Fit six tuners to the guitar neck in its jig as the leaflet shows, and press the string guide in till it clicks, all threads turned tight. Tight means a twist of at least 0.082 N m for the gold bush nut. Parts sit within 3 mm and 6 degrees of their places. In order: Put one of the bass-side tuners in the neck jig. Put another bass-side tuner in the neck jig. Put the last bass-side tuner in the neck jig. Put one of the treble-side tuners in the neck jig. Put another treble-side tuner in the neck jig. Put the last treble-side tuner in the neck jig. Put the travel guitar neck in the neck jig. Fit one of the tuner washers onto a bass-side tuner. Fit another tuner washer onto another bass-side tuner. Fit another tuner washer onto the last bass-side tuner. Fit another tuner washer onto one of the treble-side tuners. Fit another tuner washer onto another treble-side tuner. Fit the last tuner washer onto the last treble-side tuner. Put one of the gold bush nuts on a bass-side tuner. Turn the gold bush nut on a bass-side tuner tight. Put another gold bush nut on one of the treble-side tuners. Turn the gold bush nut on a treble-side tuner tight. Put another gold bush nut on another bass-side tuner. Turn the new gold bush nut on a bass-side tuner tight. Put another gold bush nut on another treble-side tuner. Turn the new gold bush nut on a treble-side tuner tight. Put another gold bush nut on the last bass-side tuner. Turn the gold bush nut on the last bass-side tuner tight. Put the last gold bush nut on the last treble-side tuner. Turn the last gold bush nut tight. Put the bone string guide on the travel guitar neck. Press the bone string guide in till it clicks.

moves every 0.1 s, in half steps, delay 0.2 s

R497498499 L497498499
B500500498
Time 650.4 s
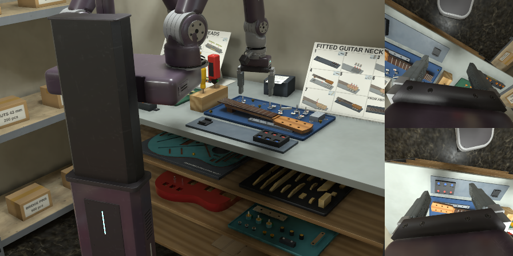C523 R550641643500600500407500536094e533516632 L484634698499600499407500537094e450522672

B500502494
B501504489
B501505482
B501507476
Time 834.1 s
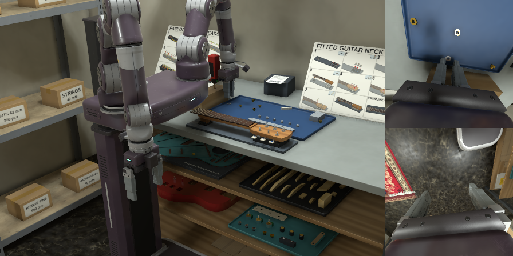C523 R459677545500600500563500578094e452553566 L533686765500600500434500425018e521564740

L509534495500492500500
L505526497
L502518499
L499512498
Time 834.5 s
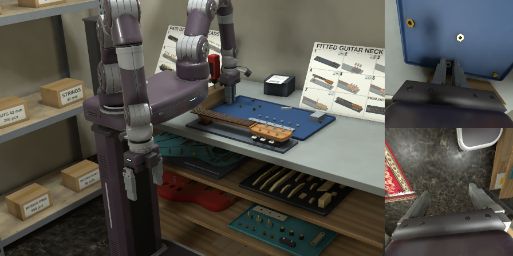C523 R459677545500600500563500578094e452553566 L535693765500600500438500422018e524570743

L499506498500500500500
hold
hold
L499502498500500500497
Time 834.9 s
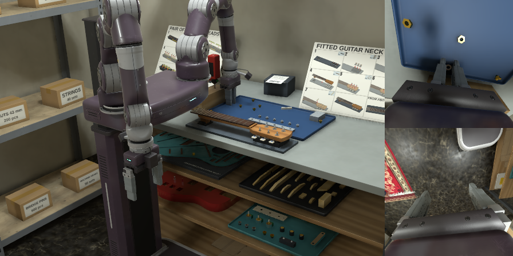C523 R459677545500600500563500578094e452553566 L535694765500600500438500422018e524571743

L499502498500500500496
hold
L500502500500500500497
hold
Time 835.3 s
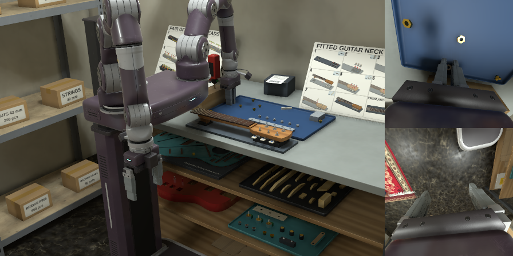C523 R459677545500600500563500578094e452553566 L535694765500600500438500422014e524571743

hold
L499502498500500500496
L501502497500500500509
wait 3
L502502499
hold
hold
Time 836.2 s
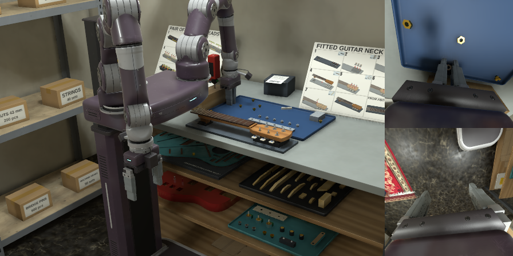C523 R459677545500600500563500578094e452553566 L536694764500600500438500422014e524571743

hold
L499502498500500500510
L499502498500500500504
hold
hold
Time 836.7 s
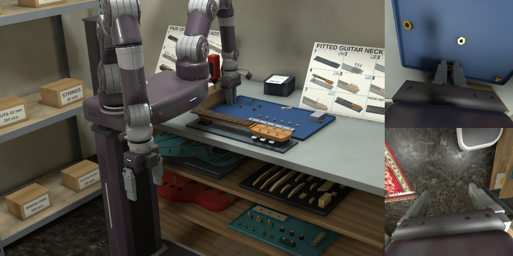C523 R459677545500600500563500578094e452553566 L536694764500600500438500422018e524571743

hold
hold
L498504501
L498504501500500500496
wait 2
L497504502
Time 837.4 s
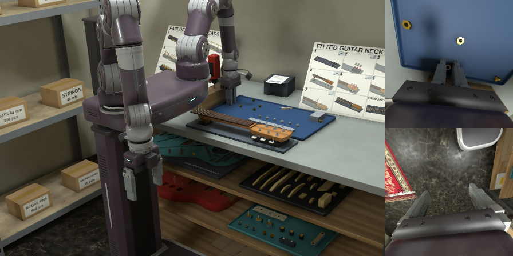C523 R459677545500600500563500578094e452553566 L536694764500600500438500422014e524571743

hold
L497510502498500501500
L497514502
hold
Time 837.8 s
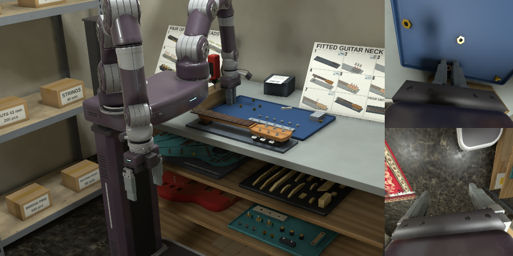C523 R459677545500600500563500578094e452553566 L535694764500600499438500422015e524571743

L498514501499500503500
L498514501501500502500
L498514501503500501500
L498514501502500499500
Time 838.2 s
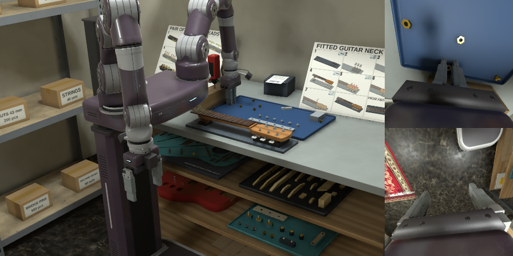C523 R459677545500600500563500578094e452553566 L535694764500600500438500422015e524572743

L498514501499500498500
L497510502
L497506502499500503500
L498502501
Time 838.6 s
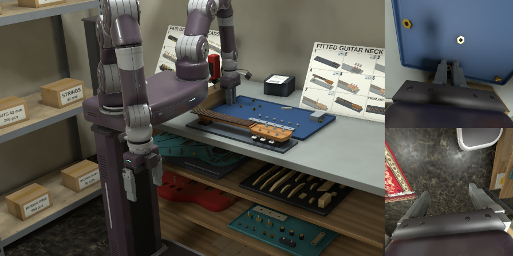C523 R459677545500600500563500578094e452553566 L535694764501600500438500422015e524571744

L498496501
L500490500
L499484498
L499480498
